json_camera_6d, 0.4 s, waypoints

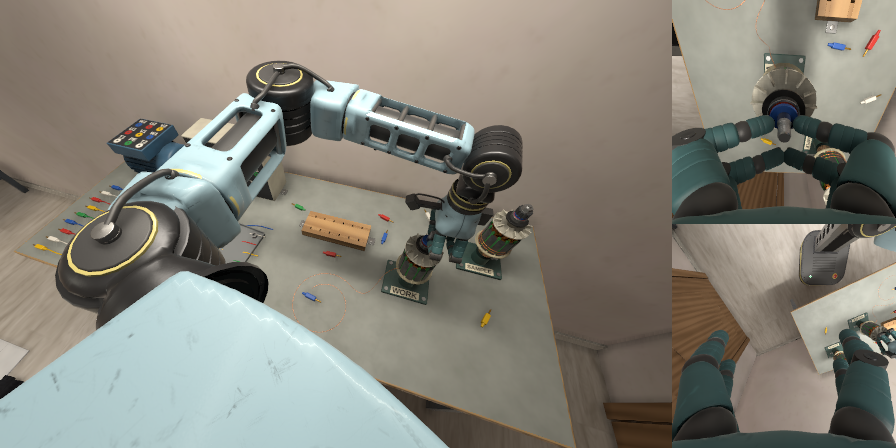R 435 170 -55, 0 59 81, -74 -54 39, 112, tips 19 -66 131, 19 66 131, -19 66 131, -19 -66 131. L 211 42 511, 1 58 81, 25 -79 56, 15, tips 19 15 108, 19 -16 108, -19 -6 108, -19 7 108. Base. Head 42 54. Camera 645, 0 -59 -81
{"right": {"position": [0.435, 0.170, -0.055], "rotation": [-0.670, 0.601, -0.436, -0.743, -0.543, 0.392], "gripper": 0.112, "thumb": [0.019, -0.066, 0.131], "index": [0.019, 0.066, 0.131], "middle": [-0.019, 0.066, 0.131], "ring": [-0.019, -0.066, 0.131]}, "left": {"position": [0.211, 0.042, 0.511], "rotation": [-0.968, -0.199, 0.151, 0.250, -0.787, 0.564], "gripper": 0.015, "thumb": [0.019, 0.015, 0.108], "index": [0.019, -0.016, 0.108], "middle": [-0.019, -0.006, 0.108], "ring": [-0.019, 0.007, 0.108]}, "base": [0.000, 0.000, 0.000], "head": [0.735, 0.943]}

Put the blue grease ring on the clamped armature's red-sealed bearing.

{"right": {"position": [0.435, 0.170, -0.055], "rotation": [-0.670, 0.601, -0.436, -0.743, -0.543, 0.392], "gripper": 0.112, "thumb": [0.019, -0.066, 0.131], "index": [0.019, 0.066, 0.131], "middle": [-0.019, 0.066, 0.131], "ring": [-0.019, -0.066, 0.131]}, "left": {"position": [0.211, 0.042, 0.511], "rotation": [-0.968, -0.199, 0.151, 0.250, -0.787, 0.564], "gripper": 0.016, "thumb": [0.019, 0.016, 0.108], "index": [0.019, -0.017, 0.108], "middle": [-0.019, -0.007, 0.108], "ring": [-0.019, 0.008, 0.108]}, "base": [0.000, 0.000, 0.000], "head": [0.733, 0.942]}
